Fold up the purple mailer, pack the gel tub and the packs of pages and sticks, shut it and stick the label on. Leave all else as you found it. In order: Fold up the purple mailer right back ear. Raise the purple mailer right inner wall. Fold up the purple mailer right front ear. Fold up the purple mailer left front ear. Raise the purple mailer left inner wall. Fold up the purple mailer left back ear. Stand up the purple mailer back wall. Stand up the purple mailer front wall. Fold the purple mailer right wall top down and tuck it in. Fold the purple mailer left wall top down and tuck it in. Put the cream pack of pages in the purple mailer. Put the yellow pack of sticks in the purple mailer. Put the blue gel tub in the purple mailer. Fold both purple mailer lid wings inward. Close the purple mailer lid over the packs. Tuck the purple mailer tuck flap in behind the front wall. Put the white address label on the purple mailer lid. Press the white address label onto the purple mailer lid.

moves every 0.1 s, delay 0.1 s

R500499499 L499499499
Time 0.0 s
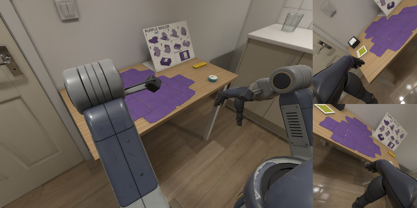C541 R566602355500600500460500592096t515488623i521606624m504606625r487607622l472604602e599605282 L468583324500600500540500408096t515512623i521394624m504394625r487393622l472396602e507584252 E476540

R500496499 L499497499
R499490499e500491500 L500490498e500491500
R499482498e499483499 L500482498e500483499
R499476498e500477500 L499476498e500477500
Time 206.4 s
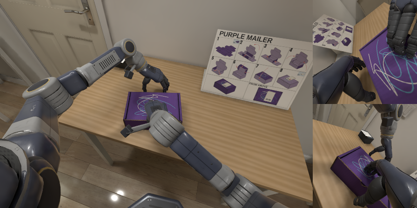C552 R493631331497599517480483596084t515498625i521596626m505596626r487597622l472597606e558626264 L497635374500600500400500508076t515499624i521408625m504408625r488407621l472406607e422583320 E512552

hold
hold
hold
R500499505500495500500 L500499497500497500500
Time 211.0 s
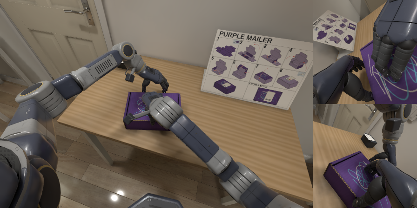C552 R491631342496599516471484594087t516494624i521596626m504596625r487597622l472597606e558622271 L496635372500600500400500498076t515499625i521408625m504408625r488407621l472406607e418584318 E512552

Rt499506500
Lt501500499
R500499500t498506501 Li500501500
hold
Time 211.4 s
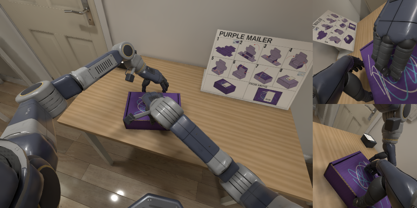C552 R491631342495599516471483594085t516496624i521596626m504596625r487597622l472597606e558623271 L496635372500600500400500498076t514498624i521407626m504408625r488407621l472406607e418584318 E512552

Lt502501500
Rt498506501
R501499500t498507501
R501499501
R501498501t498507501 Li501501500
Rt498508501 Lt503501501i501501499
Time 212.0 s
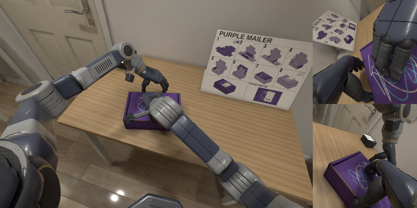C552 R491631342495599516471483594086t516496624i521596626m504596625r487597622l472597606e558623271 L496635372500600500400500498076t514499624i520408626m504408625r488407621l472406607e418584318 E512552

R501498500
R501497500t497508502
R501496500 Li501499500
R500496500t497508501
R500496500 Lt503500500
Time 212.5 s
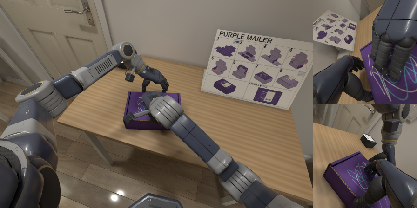C552 R491630342495599516471483594085t515496625i521596626m504596625r487597622l472597606e558622271 L496635372500600500400500498076t514499625i521409625m504408625r488407621l472406607e418584318 E512552

R501496500t498508501
R501496500
R501496500
Rt499506500
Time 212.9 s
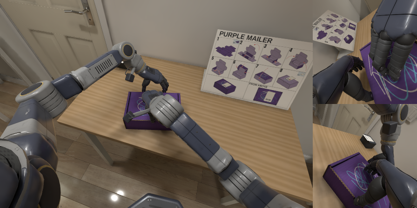C552 R491629342495599516471483594083t514498625i521596626m504596625r487597622l472597606e558622272 L496635372500600500400500498076t515499625i521408625m504408625r488407621l472406607e418584318 E512552

Li501499501
Rt500502500
Rt501501500
R500499498 Lt502500499
R500498495t501500500 Li501501500
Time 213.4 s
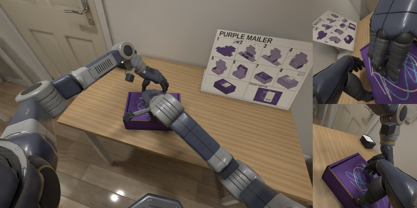C552 R491628342495599516471483594080t514501625i521596626m504596625r487597622l472597606e558622272 L496635372500600500400500498077t516499624i521407626m504408625r488407621l472406607e418584318 E512552

R500498492t501499500
R500501489t501497500
R501505490t501496500 Lt500500501
R501508496 Li499500500
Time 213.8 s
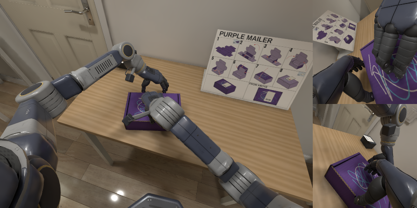C552 R490628339495598517471483594082t515499625i521596626m504596625r487597622l472597606e558623271 L496635372500600500400500498076t517499624i522408626m504408625r488407621l472406607e418584318 E512552

R501507502 Lt499500500i499500499
R500504506
R501501507 Lt499500500
R501500507
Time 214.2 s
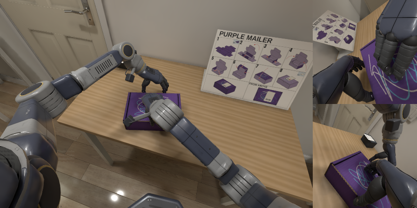C552 R491631341495599516471483594086t516495624i521596626m504596625r487597622l472597606e558623270 L496635372500600500400500498076t515499624i521408625m504408625r488407621l472406607e418584318 E512552

R501499506t499502500
R501499504t498504500 Li500500501
Rt498507500
R501499501t498508501
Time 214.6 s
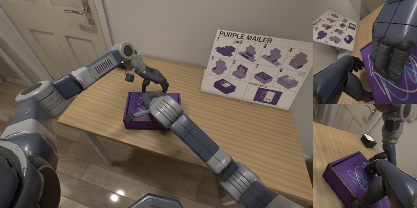C552 R491631343495599516471483594090t516492623i521596626m504596625r487597622l472597606e558623271 L496635372500600500400500498076t514499624i520407625m504408625r488407621l472406607e418584318 E512552

Rt498509501 Li501501500
R501498501t497509501
hold
Rt497509501 Lt502499500
Rt497510501
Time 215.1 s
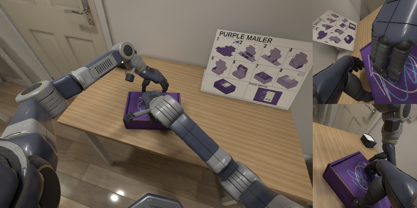C552 R491631343495599516471483594087t516494624i521596626m504596625r487597622l472597606e558622271 L496634372500600500400500498076t514499624i520407625m504408625r488407621l472406607e418584318 E512552

Lt503499500i502501500
Rt496511502 Lt503500500
hold
R501498501 Lt503500500
Rt496512501
R501498502 Lt504500500
hold
R501497501t496512501
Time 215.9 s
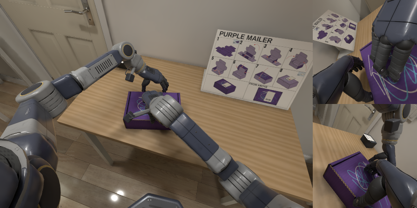C552 R490630343495599516471483594086t515495624i521596626m504596625r487597622l472597606e558622272 L496634373500600500400500498076t514498624i521408625m504408625r488407621l472406607e418584318 E512552

Rt496513501e503497504
R502497501
Rt497513501 Lt505500501
hold
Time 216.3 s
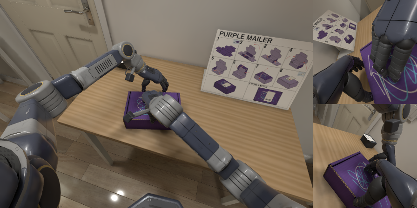C552 R491630343495599516471483594085t515496624i521596626m504596625r487597622l472597606e559622272 L496634373500600500400500498076t514499624i521408625m504408625r488407621l472406607e418584318 E512552

Rt497513501
hold
R501497502t497513501
R501496502 Lt506500500i502501501
R501496501t497514501
R502495501
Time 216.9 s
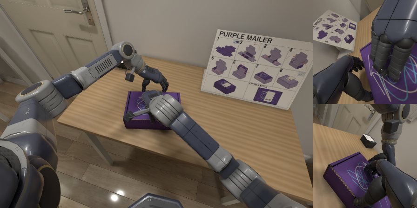C552 R490630343495599516471483594085t515496624i521596626m504596625r487597622l472597606e559621273 L496634373500600500400500498076t514499625i521407625m504408625r488407621l472406607e418584318 E512552

R502495501 Li502502500
R502495502
Lt506500500
hold
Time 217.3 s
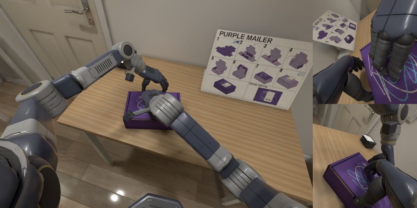C552 R491628343495599516471483594084t515497624i521596626m504596625r487597622l472597606e559621273 L496634373500600500400500498076t514499625i521408626m504408625r488407621l472406607e418584318 E512552

hold
R501496502
R501493502
R501490502
R502488502t496514501
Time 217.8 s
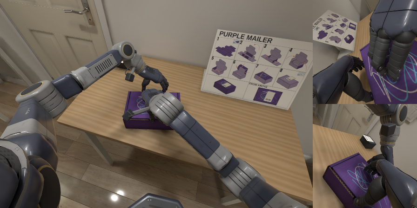C552 R490627343495599516471483594084t515497624i521596626m504596625r487597622l472597606e558621274 L496634373500600500400500498076t515499624i521408626m504408625r488407621l472406607e418584318 E512552

R502487503 Lt507500500
R501486504
R502486504 Li502501500
R502486505
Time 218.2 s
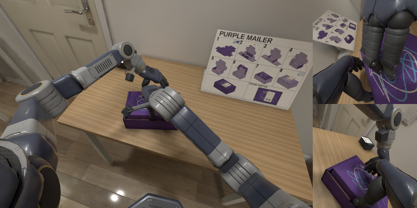C552 R490622343495599516471483594084t515497624i521596626m504596625r487597622l472597606e558618277 L496634373500600500400500498076t515499624i521408626m504408625r488407621l472406607e418584318 E512552

R501487505
R502488505 Lt507500500
R502493504
Rt497514502
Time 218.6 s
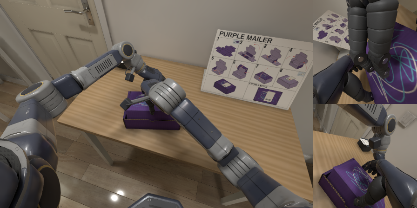C552 R490617345495599516471483594084t515497624i521596626m504596625r487597622l472597606e557616280 L496634373500600500400500498076t515499624i521408625m504408625r488407621l472406607e418584318 E512552

hold
hold
R501500495503501500500 L501500496499500500500
R501502489505502501500t497514501 L501500496497500500500
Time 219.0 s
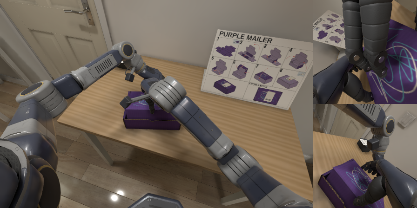C552 R490616345495599516472483594084t515498625i521596626m504596625r487597622l472597606e557615281 L496634373500600500400500498076t515499624i521408625m504408625r488407621l472406607e418584318 E512552

R501506488506503502500 L501500496495500501500
R502509491507504502500t500508500 L501500498492500501500i501501500
R503510495507503502500t501505500 L502499499490500500500
R502509498507502501500t501503500 L502500499490500500500t504499501
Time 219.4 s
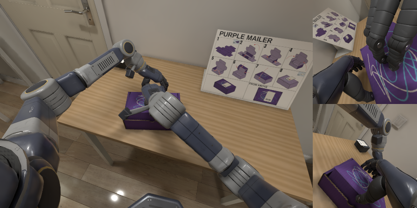C552 R491619341494596526477473594077t513504625i521596626m504596625r487597622l472597606e558621273 L496635373500599489400500498076t517499624i522409625m504408625r488407621l472406607e423583321 E512552

R501506503505501501500t501502500 L501499498493500501500
R501502506t501502500 Li499500500
R501500506t501503500 L501499497t504498500
R501500505 Li500499500
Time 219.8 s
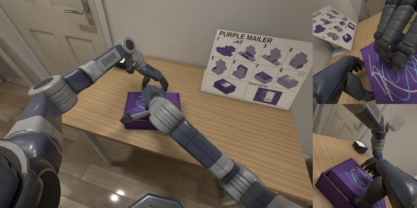C552 R491621342493595529478470593084t515498624i521596626m504596625r487597622l472597606e558623271 L496635373499599483400499498076t516499625i521409625m504408625r488407621l472406607e426583322 E512552

Rt500507501 Lt504499500i500499500
Lt504499500
hold
Rt500510502
hold
R501497502t500511502
R501494503
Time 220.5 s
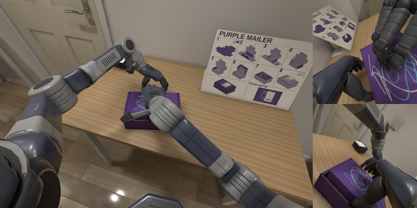C552 R491621343493595529478470593086t515495624i521596626m504596625r487597622l472597606e558622271 L496635373499599483400499498076t515499624i521408625m504408625r488407621l472406607e426583322 E512552

R501491504502500500500
R501489504503500501500t499512501
R502489504503500501500 Lt506499500i501499500
R502489504503500501500t498513501
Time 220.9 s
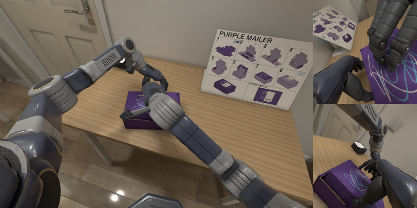C552 R491617344493595531478468592086t516495624i521596626m504596625r487597622l472597606e558621273 L496635373499599483400499498076t514499624i520408625m504408625r488407621l472406607e426583322 E512552

R501490505503500501500t498513501 Li502499500
R501491505504500501500t498514501e503496505 Lt507499500i502500500
R502491504
R502492503504501501500t498515502 L502499496
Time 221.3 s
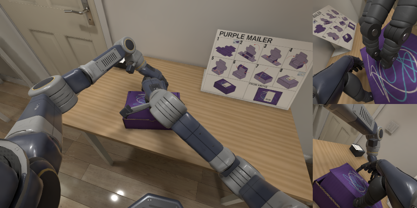C552 R491613346492594533478466591086t515495624i521596626m504596625r487597622l472597606e558620275 L496635373499599483400499498076t514498624i520407625m504408625r488407621l472406607e426583322 E512552

R501495503 Lt508500501
R501499502502500500500t498515502
Li502500501
hold
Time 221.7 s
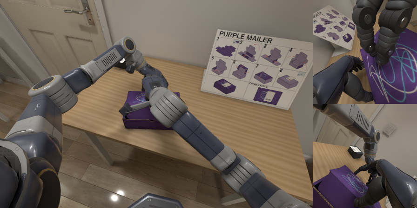C552 R491611346492593536479464591085t515496624i521596626m504596625r487597622l472597606e558619276 L496635373499599483400499498076t514499625i521408625m504408625r488407621l472406607e426583322 E512552

R502501501 Lt509499500
R501500498t498516501 Li503500500
R501499493501501500500
R500499486t499514501
R499500482
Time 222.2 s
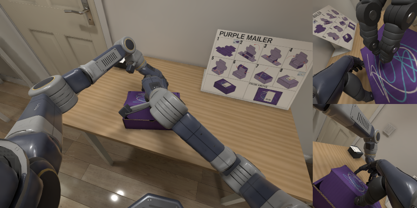C552 R491611345492593535479464591080t514501625i521596626m504596625r487597622l472597606e558619276 L496635373499599483400499498076t515499624i522408626m504408625r488407621l472406607e426583322 E512552

R499506484t501506501 Li500500499
R500513489t501501501 Li498500499
R501517495t502497500 Lt503500500
R501517501t502496500 Lt502500500
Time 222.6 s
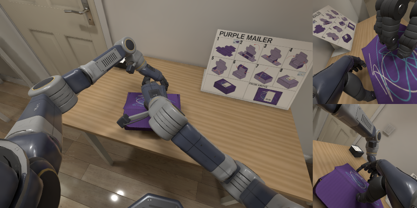C552 R491613339492593536479463591073t513508626i521596626m504596625r487597622l472597606e558622271 L496635372499598483400499499076t519499625i523408625m504408625r488407621l472406607e426583322 E512552

R501511506t501495499 Lt501500500
R501505508t501497499 Lt500499500
R501501508t500499500 Lt500499500
R501500507 Lt500499500
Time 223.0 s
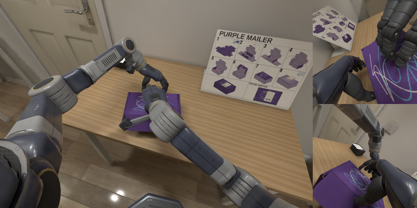C552 R491619341492593536479463591085t516497624i521596626m504596625r487597622l472597606e559624269 L496635372499598483400499499076t517499624i521408625m504408625r488407621l472406607e426583322 E512552

R501500505
R501500503t499506501
hold
Rt499509501 Li500500501
